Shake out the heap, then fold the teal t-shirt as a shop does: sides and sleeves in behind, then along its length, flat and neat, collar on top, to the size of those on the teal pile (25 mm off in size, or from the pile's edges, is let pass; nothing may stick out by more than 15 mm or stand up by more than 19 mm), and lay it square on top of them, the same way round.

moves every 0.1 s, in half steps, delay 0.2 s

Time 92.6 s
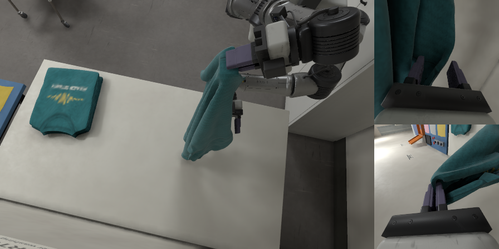C570 R523600322412547502547588499003e565631384 L542693313503524403600499503052e622676357

hold
hold
hold
hold
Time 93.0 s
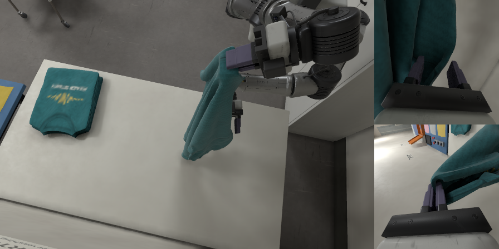C570 R523600322412547502547588499003e565631384 L542693313503524403600499503052e622676357

L500500487500498500494
L500500476
L502500480500500500500
hold
L500500500
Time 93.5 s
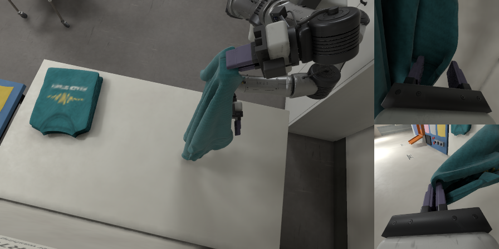C570 R523600322412547502547588499003e565631384 L542693311504524403600500504048e622676357

hold
L500500500500500500460
L500500500500500500460
L500500500500500500490
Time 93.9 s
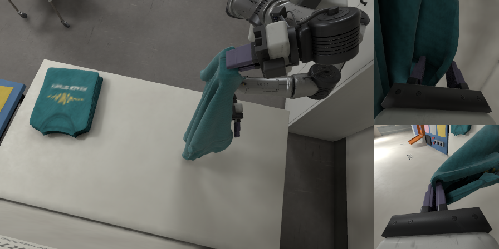C570 R523600322412547502547588499003e565631384 L542693310504524403600499504046e622676357

L500500500500500500490
L500500500500500500490
L500500500500500500495
L500500500500500500493
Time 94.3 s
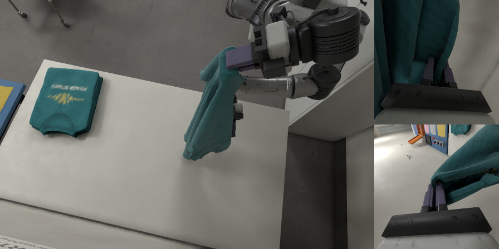C570 R523600322412547502547588499003e565631384 L542693310504524403600499503011e622676357

L499500498500500500494
L499500498500500500495
hold
hold
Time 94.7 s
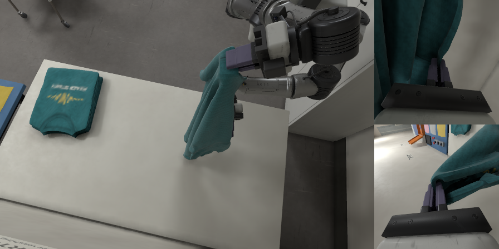C570 R523600322412547502547588499003e565631384 L542693310504524403600499504003e622676357

hold
hold
hold
hold
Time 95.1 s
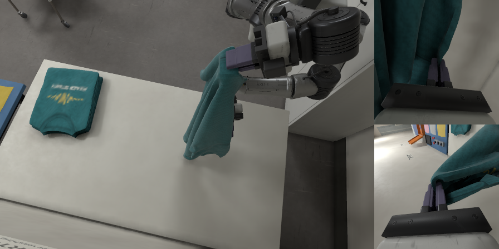C570 R523600322412547502547588499003e565631384 L542693310504524403600499504003e622676357

hold
hold
hold
hold
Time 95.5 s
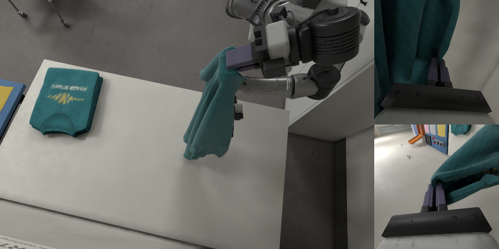C570 R523600322412547502547588499003e565631384 L542693310503524403600499503003e622676357

hold
hold
hold
hold
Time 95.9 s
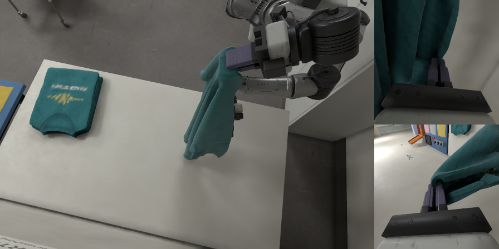C570 R523600322412547502547588499003e565631384 L542693310504524403600499503003e622676357

hold
hold
hold
hold
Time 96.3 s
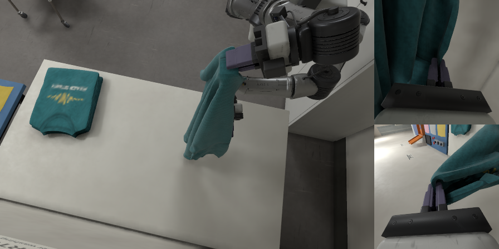C570 R523600322412547502547588499003e565631384 L542693310504524403600499503003e622676357

hold
hold
hold
hold
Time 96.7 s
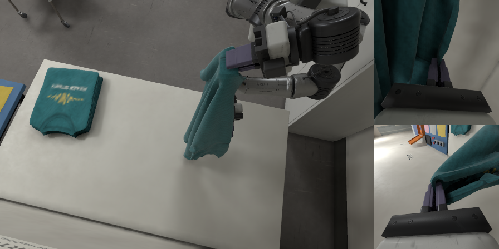C570 R523600322412547502547588499003e565631384 L542693310504524403600499503003e622676357

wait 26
R496494495498494501500e453476519 L507492496502502496500
R486500493498488501500e406456541 L516482494501506489500
R469508495500482500500e391456551 L526468488500510482500
R462512490500476500500 L534458484500512476500
R463508487498472501500 L540452479502514472500e550454481
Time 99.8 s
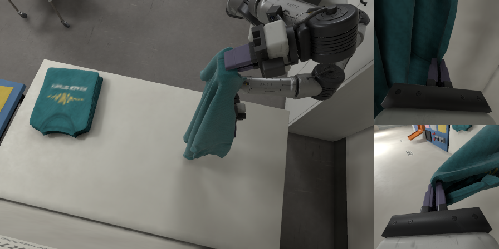C570 R522600321411546498546589500003e556627388 L544691309502525403600496501003e624675356

R463506487497470503500 L538450480502516472500e551448486
R463508487500470503500 L536450480502514472500
R466508487500470503500 L536450480502514472500
R469508485498470501500 L534448479502514472500
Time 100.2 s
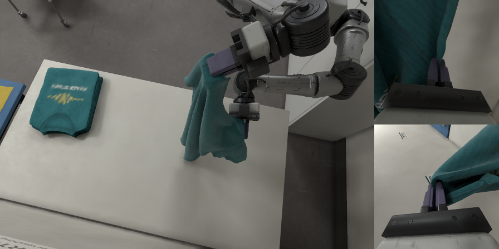C570 R513602318413544479543590510003e538622396 L552680305496526403596474490003e634665352

R469508485497472503500 L534446479502514472500
R470510483498472504500 L532446478501516473500
R471508485500470503500 L532446478499516472500
R473508484500470503500 L530446480501514470500e535460507
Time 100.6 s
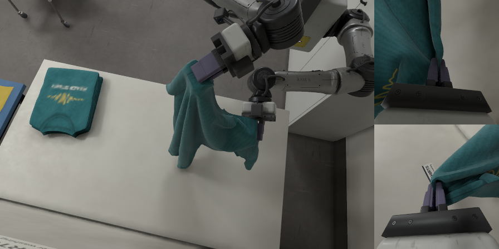C570 R507604315419542460538591518003e525623402 L560669301492528404587455479003e644657350

R473510484500470503500 L527444479501514470500e532458510
R474510482498470501500 L527442477500514469500
R474510482498472501500 L527442477498516467500
R477510483498472501500 L526440478497516466500
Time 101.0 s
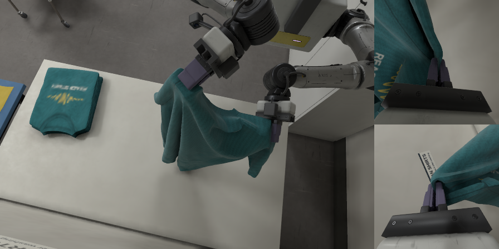C570 R501606312429541443532591526003e515626406 L566657296488531406572437470003e652649351

R479512481498470501500 L526438478497516466500
R479512481498470501500 L525438476497516466500
R477512483498470501500 L523438475497516466500
R480510483497470500500 L520436475497516466500e506472519
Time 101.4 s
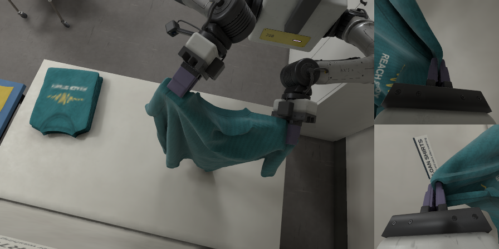C570 R496609308442540429525592531003e507631409 L572644291485533407550421464003e657642353

R482512482497470500500 L520434475496518464500e500472518
R482512482498470501500 L519434473496518464500e496478517
R482514482498472501500 L518434474496516467500
R486512483498474501500 L515440477497514471500
